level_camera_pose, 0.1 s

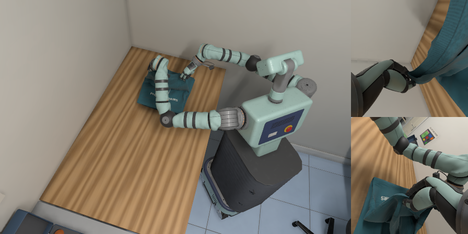R 110 1044 963, -19 98 8, -79 -10 -60, 1, tips 14 34 103, 17 48 105, 4 48 104. L -101 1044 1025, -50 86 7, -8 3 -100, 0, tips 13 -38 103, 19 -48 105, 4 -42 103. Base. Camera 2061, 4 83 55, 100 -5 0
R527761491481598508421490440001t500500500i500500500m500500500 L475761506450586507492503400000t500500500i500500500m500500500 B500500500

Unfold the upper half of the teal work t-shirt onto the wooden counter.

R528761491482598508421490440000t500505498i500495498m500499500 L475761507t502485493i498513495m499501499 B498502500
